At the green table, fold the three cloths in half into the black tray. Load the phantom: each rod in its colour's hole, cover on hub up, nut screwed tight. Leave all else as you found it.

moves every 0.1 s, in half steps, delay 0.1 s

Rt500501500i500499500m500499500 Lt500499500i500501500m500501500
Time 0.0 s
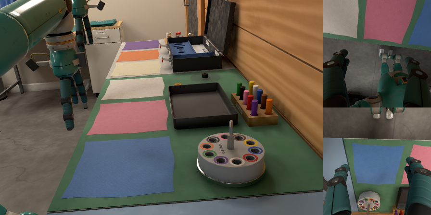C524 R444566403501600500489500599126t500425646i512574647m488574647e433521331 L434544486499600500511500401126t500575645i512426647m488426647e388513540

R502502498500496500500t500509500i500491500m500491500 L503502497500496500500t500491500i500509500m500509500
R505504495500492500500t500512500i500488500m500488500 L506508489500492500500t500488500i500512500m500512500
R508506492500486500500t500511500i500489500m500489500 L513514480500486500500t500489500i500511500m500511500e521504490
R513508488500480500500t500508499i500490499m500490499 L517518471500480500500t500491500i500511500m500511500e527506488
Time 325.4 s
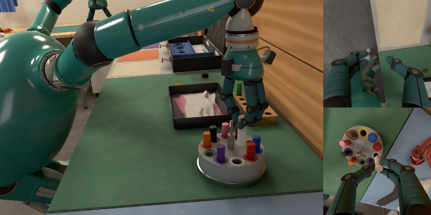C524 R534569380501600496548496413007t500489645i512514646m488512646e463528397 L424549607500600501599500483042t500530646i512471647m488471646e361523632

R496528499
R500528500502500500500
R500524500
R500518500500500500500
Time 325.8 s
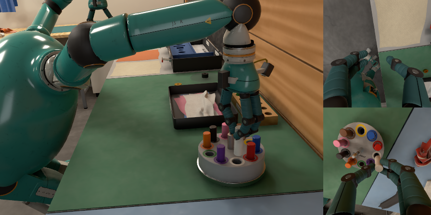C524 R534575380501600497548497412007t500489645i512514646m488512646e461528396 L424549607500600501599500483042t500530646i512471647m488471646e361523632

R500512500
R502506500
R500502500
hold
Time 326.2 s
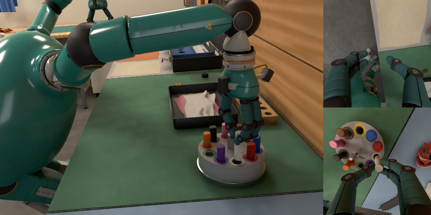C524 R534577380501600497548497412007t500489645i512514646m488512646e461528396 L424549607500600501599500483042t500530646i512471647m488471646e361523632

hold
R500500500
R500502502
R499504504
R499506504498500500500
R499506504
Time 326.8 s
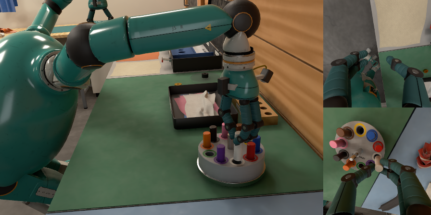C524 R534577380501600497548497412007t500489645i512514646m488512646e461528396 L424549607500600501599500483042t500530646i512471647m488471646e361523632

R499506504
R500506502
R500506500
R500506500
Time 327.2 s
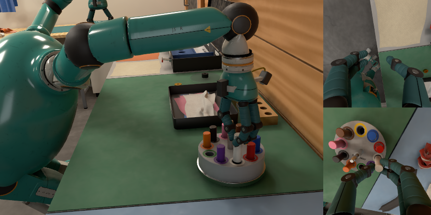C524 R533579381501600496548496412007t500489645i512514646m488512646e460528395 L424549607500600501599500483042t500530646i512471647m488471646e361523632

R500506500
R500506500
R500506500
R500506500
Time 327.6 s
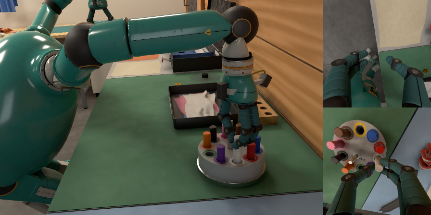C524 R533580381501600496548496412007t500489645i512514646m488512646e460528395 L424549607500600501599500483042t500530646i512471647m488471646e361523632

R500506498
R500506498
R500508500
R500508502
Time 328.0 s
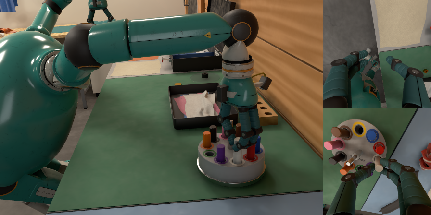C524 R534582381501600496548496412007t500489645i512514646m488512646e460529395 L424549607500600501599500483042t500530646i512471647m488471646e361523632

R500506500
R500506500
R500506500
R500506500
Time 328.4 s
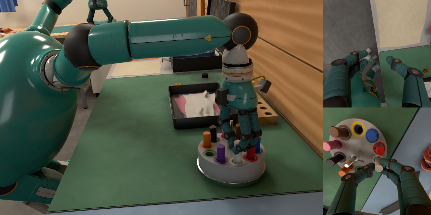C524 R534583381501600496548496412007t500489645i512514646m488512646e460529395 L424549607500600501599500483042t500530646i512471647m488471646e361523632

R500506500
R500506500
R500506500
R500506500
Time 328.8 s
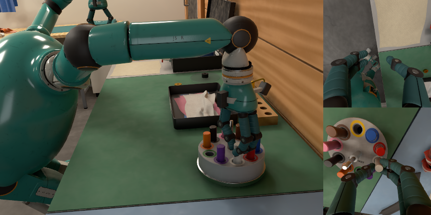C524 R533585381501600496548496412007t500489645i512514646m488512646e460529395 L424549607500600501599500483042t500530646i512471647m488471646e361523632

R500506500
R500506500
R500506500
R500508500
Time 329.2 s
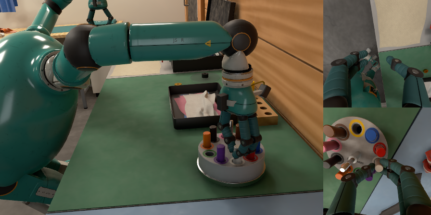C524 R534586381501600496548496412007t500489645i512514646m488512646e460529395 L424549607500600501599500483042t500530646i512471647m488471646e361523632

R500508500
R500500500
hold
hold
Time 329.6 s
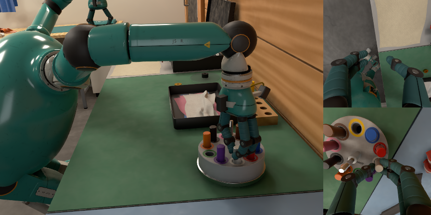C524 R533586381501600496548496412007t500489645i512514646m488512646e460529395 L424549607500600501599500483042t500530646i512471647m488471646e361523632

hold
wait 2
Rt500508497i500491497m500494498
Rt500502499i500497499m500498499
Rt500499500i500501500m500501500
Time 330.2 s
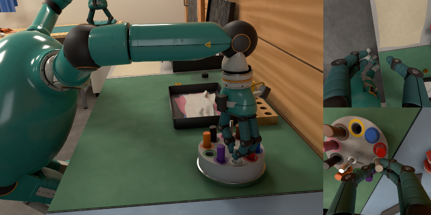C524 R533586381501600496548496412008t500488646i512514646m488512646e460529395 L424549607500600501599500483042t500530646i512471647m488471646e361523632

Rt500498500i500502500m500503500
Rt500497500i500504500m500504500
Rt500495500i500505500m500505500
Rt500493500i500506500m500506500
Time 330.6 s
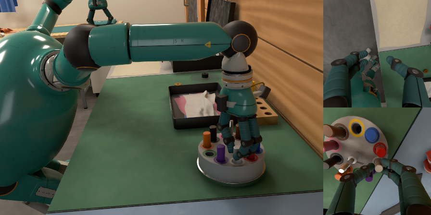C524 R533586381501600496548496412015t500485646i512518646m488515646e460529395 L424549607500600501599500483042t500530646i512471647m488471646e361523632

Rt500495500i500503500m500504500
Ri500499500m500502500
Ri500498500
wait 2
R500494500
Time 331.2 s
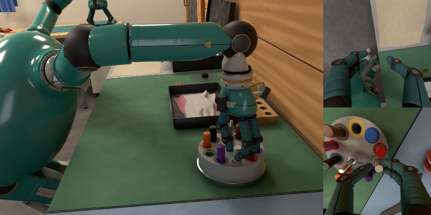C524 R533586381501600496548496412022t500480646i512519646m488519646e460529395 L424549607500600501599500483042t500530646i512471647m488471646e361523632

R500488500
R500482500
R500476500
R500468500
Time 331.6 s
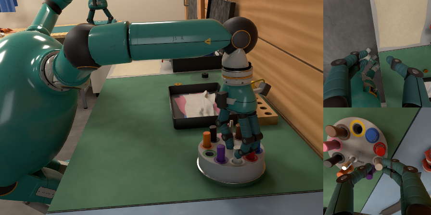C524 R533584381501600496548496412022t500480646i512519646m488519646e460529395 L424549607500600501599500483042t500530646i512471647m488471646e361523632

R500460500
R500454500
R503450503500498502500
R512458509500490502500
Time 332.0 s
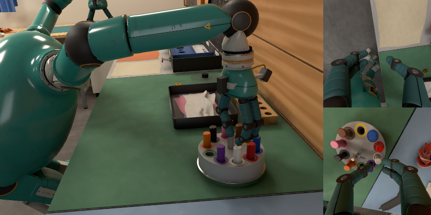C524 R533574381501600496548496412022t500480646i512519646m488519646e461527396 L424549607500600501599500483042t500530646i512471647m488471646e361523632

R523474517502478502500
R532486523502470500500
R537494529502466500500
R538498531503464503500
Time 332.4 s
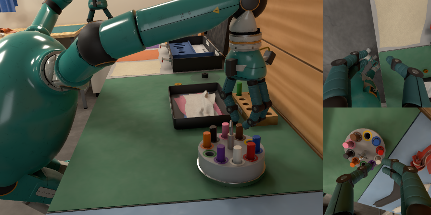C524 R539568385501600497563497422022t500480646i512519646m488519646e469529400 L424549607500600501599500483042t500530646i512471647m488471646e361523632

R536500531503462503500
R534500532502462500500
R529498535502464500500
R524500538502464500500
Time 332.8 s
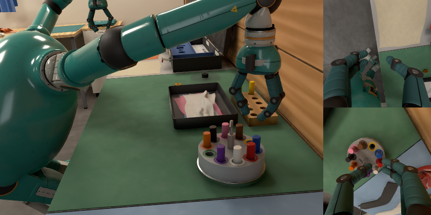C524 R547568392500600499582500443022t500480646i512519646m488519646e478533405 L424549607500600501599500483042t500530646i512471647m488471646e361523632

R522502542500462500500
R519502545500462500500
R514502546500464500500
R512502548500464500500
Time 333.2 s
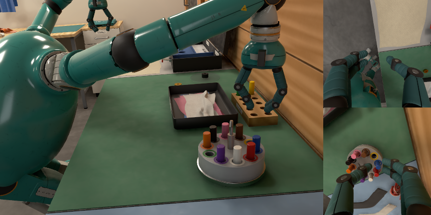C524 R552568402499600500595500469022t500480646i512519646m488519646e482535408 L424549607500600501599500483042t500530646i512471647m488471646e361523632

R510502547500464500500
R512502550500464500500
R512502550500464498500
R512502548500462498500
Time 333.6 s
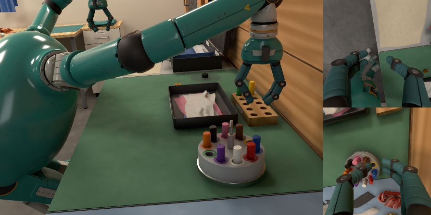C524 R554569412500600499600500496022t500480646i512519646m488519646e485536410 L424549607500600501599500483042t500530646i512471647m488471646e361523632

R510502547500462500500
R512504550502464500500
R512504550502464500500
R510502547500464500500
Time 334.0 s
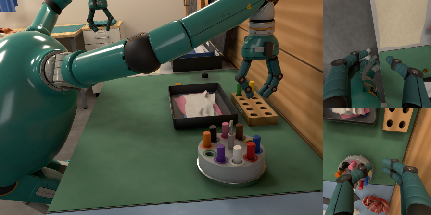C524 R556569422500600499598500521022t500480646i512519646m488519646e488538413 L424549607500600501599500483042t500530646i512471647m488471646e361523632

R510502547500464500500
R512502548500464500500
R512502548500462500500
R510502549500462500500
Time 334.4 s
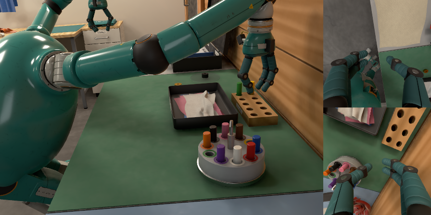C524 R559570434500600499586500551022t500480646i512519646m488519646e493541419 L424549607500600501599500483042t500530646i512471647m488471646e361523632

R510504549500464500500
R512504548500464500500
R512502548500464500500e514500528
R512502550500464500500
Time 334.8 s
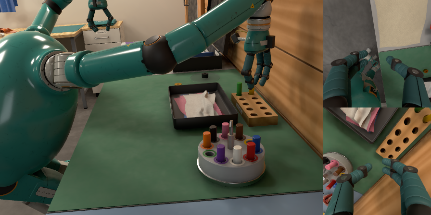C524 R562570444500600499568500573022t500480646i512519646m488519646e497542425 L424549607500600501599500483042t500530646i512471647m488471646e361523632

R512502550502462500500
R512504548502462500500
R510504547500464500500
R510502547500464498500
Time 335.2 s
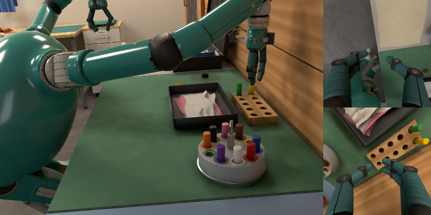C524 R564571454500600500548500588022t500480646i512519646m488519646e500542431 L424549607500600501599500483042t500530646i512471647m488471646e361523632

R512504548500464498500
R512506548500464500500
R511506552500466500500
R514508556500474500500
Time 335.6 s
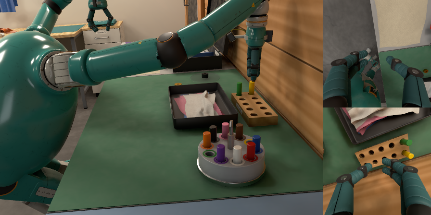C524 R567572465500600500522500598022t500480646i512519646m488519646e503543439 L424549607500600501599500483042t500530646i512471647m488471646e361523632

R517512561500482500500
R519516564500486500500
R519516564500486498500
R517518561500486498500
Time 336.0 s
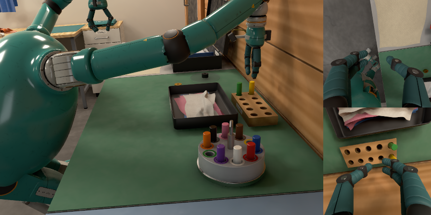C524 R571575479500600500504500600022t500480646i512519646m488519646e507543455 L424549607500600501599500483042t500530646i512471647m488471646e361523632

R517520555500486500500
R510522537
R505522515
R502518502
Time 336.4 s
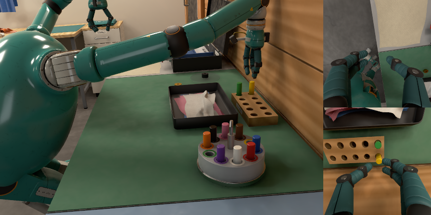C524 R574579489500600500496500600022t500480646i512519646m488519646e507544465 L424549607500600501599500483042t500530646i512471647m488471646e361523632

R500514500
hold
R500502500
hold
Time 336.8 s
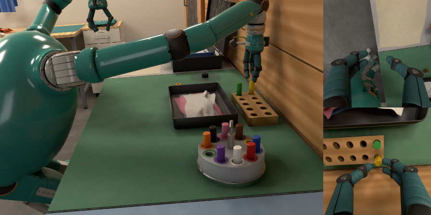C524 R574581489500600500496500600022t500480646i512519646m488519646e507545464 L424549607500600501599500483042t500530646i512471647m488471646e361523632

hold
R500504500500498500500
R500508500
R502510498
R502514498
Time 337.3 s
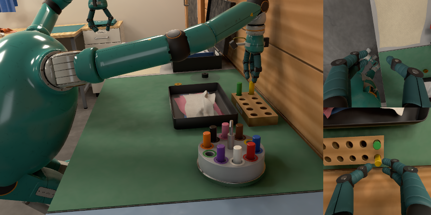C524 R574583489500600500495500600022t500480646i512519646m488519646e508546463 L424549607500600501599500483042t500530646i512471647m488471646e361523632

R500516500
R500516500
R500516500
R500516500
